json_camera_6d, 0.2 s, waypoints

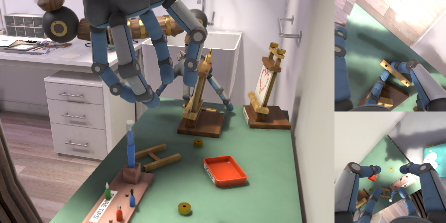R -13 -42 518, 34 88 34, -92 23 33, 75, tips 0 -47 179, 48 0 178, 0 47 178, -48 0 179. L 86 -26 1202, -1 92 39, 39 -35 85, 13, tips 0 16 178, 136 0 165, 0 -17 178, -137 0 165. Camera 1283, 1 -92 -39
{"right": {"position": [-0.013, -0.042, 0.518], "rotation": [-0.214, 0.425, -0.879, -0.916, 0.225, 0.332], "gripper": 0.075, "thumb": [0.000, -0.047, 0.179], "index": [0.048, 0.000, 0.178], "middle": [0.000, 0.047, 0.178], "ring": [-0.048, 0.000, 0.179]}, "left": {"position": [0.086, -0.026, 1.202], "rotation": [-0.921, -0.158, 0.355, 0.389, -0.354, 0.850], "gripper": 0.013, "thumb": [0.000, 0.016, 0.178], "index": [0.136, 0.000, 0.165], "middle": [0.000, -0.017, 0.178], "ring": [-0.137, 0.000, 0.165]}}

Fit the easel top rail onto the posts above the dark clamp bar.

{"right": {"position": [-0.013, -0.042, 0.518], "rotation": [-0.214, 0.425, -0.879, -0.916, 0.225, 0.332], "gripper": 0.075, "thumb": [0.000, -0.047, 0.178], "index": [0.048, 0.000, 0.178], "middle": [0.000, 0.048, 0.178], "ring": [-0.047, 0.000, 0.179]}, "left": {"position": [0.085, -0.031, 1.198], "rotation": [-0.923, -0.158, 0.352, 0.385, -0.352, 0.853], "gripper": 0.000, "thumb": [0.000, 0.009, 0.174], "index": [0.128, 0.000, 0.170], "middle": [0.000, -0.006, 0.173], "ring": [-0.129, 0.000, 0.170]}}
